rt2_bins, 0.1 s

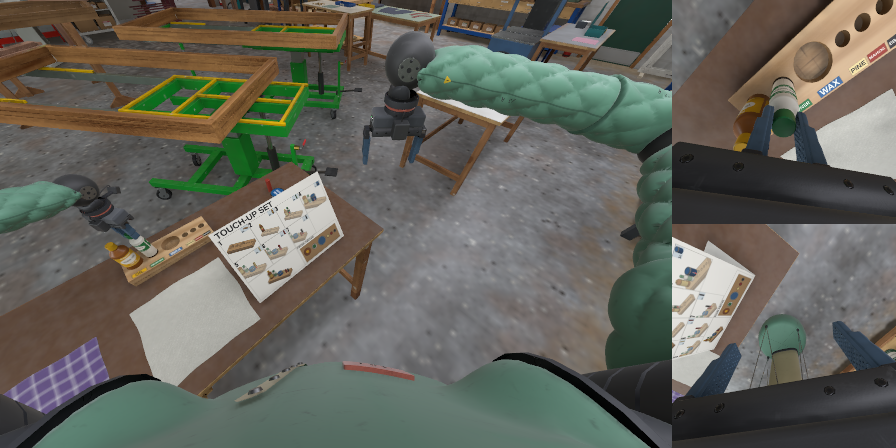R 621 -160 1289, 0 0 -100, 0 -100 0, 110. L 621 689 1003, -1 0 -100, -20 -98 0, 25. Base. Head -3 52. Camera 138 0 1639, 62 -3 -79, -5 -100 0

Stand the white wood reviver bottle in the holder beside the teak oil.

0 128 128 128 128 128 128 0 128 128 122 128 128 128 208 128 128 128 128 128
